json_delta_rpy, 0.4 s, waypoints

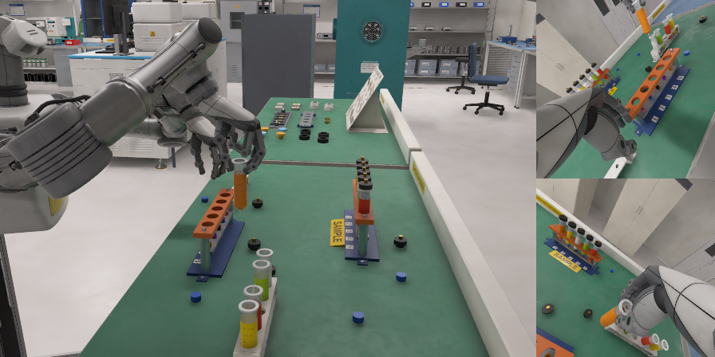R 536 -316 268, 0 0 -100, 94 -34 0, 18, tips 16 32 134, 25 67 135, 6 66 136, -11 47 60. L 502 35 142, 0 0 -100, -71 71 0, 32, tips 15 -27 134, 26 -75 135, 7 -74 135, -11 -43 71. Base. Camera 397 -1249 567, 19 92 -33, 98 -21 0

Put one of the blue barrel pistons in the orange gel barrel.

{"right": {"position": {"x": 0.1, "y": 166.4, "z": -22.5}, "rotation": {"roll": 0.0, "pitch": 0.2, "yaw": 0.1}, "grip": 0.04, "thumb": {"thumb_x": 1.9, "thumb_y": 19.8, "thumb_z": -6.7}, "index": {"index_x": -1.6, "index_y": -9.3, "index_z": -2.9}, "middle": {"middle_x": -0.2, "middle_y": -10.8, "middle_z": -4.4}, "ring": {"ring_x": 0.0, "ring_y": 0.1, "ring_z": 0.0}}, "left": {"position": {"x": -2.4, "y": 108.3, "z": -36.5}, "rotation": {"roll": 0.1, "pitch": 0.1, "yaw": -15.7}, "grip": 0.31, "thumb": {"thumb_x": -0.2, "thumb_y": 0.3, "thumb_z": 0.0}, "index": {"index_x": 0.2, "index_y": 0.6, "index_z": 0.2}, "middle": {"middle_x": 0.0, "middle_y": -0.2, "middle_z": 0.1}, "ring": {"ring_x": 0.0, "ring_y": 0.0, "ring_z": 0.6}}}
